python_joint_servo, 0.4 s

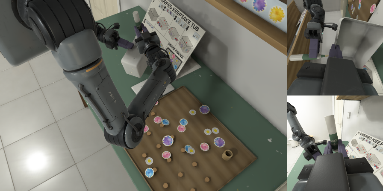R joints -1 26 -21 102 -43 19 7, 429 -17 306, 34 94 5, 92 -34 18, 21. L joints 34 45 -96 98 22 21 -64, 384 -3 220, 35 -93 -5, 24 14 -96, 2. Torso joints 606. Base. Camera -89 -654 923, 38 45 -81, 76 -66 -1
right.servo_j([-0.023, 0.447, -0.358, 1.784, -0.758, 0.329, 0.126])
right.gripper.move(0.021)
left.servo_j([0.595, 0.777, -1.672, 1.719, 0.386, 0.372, -1.117])
left.gripper.move(0.002)
torso.move(0.606)
base.move(0.000, 0.000, 0.000)

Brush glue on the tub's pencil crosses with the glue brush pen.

right.servo_j([-0.017, 0.445, -0.368, 1.755, -0.757, 0.343, 0.108])
right.gripper.move(0.000)
left.servo_j([0.595, 0.777, -1.672, 1.720, 0.386, 0.371, -1.119])
left.gripper.move(0.000)
